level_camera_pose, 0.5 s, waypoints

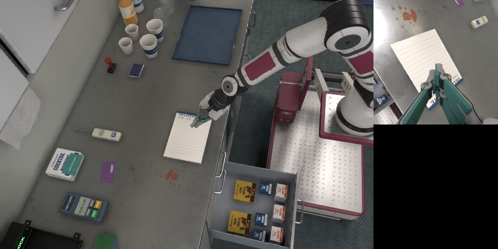R -67 1035 616, -56 83 -6, -63 -38 68, 0. Camera 2047, -9 86 51, 99 10 0
R483759404444583494437462568000

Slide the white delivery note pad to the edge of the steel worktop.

R473771398445583497437460567000
